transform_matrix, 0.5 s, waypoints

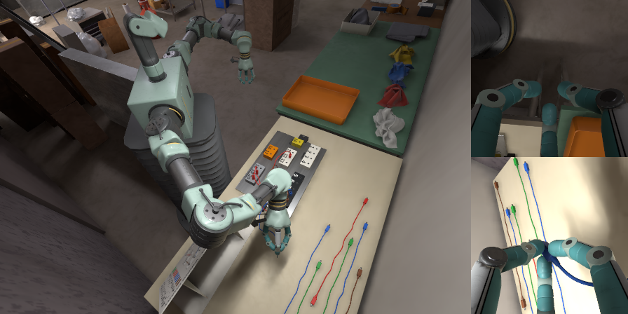R 372 -556 161, -11 -68 -73, 11 72 -69, 10, tips 0 -16 147, 11 1 143, -12 0 144. L 389 425 168, -1 -4 -100, 9 100 -4, 23, tips 0 20 147, 17 -10 146, -17 -10 146. Base. Camera 292 -728 947, -3 60 -80, 99 -9 -10
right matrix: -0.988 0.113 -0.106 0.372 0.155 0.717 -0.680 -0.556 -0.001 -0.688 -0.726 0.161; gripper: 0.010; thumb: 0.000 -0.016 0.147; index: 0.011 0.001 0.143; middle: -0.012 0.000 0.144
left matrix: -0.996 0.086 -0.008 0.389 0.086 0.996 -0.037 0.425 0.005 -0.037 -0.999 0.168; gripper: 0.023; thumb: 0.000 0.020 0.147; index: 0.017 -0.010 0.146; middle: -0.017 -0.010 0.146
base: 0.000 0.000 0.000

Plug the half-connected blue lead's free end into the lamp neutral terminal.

right matrix: -0.924 -0.351 0.153 0.396 -0.383 0.847 -0.368 -0.418 -0.001 -0.398 -0.917 0.219; gripper: 0.000; index: -0.004 -0.001 0.136; middle: 0.004 -0.001 0.136
left matrix: -0.996 0.086 -0.008 0.388 0.086 0.996 -0.037 0.425 0.005 -0.038 -0.999 0.168
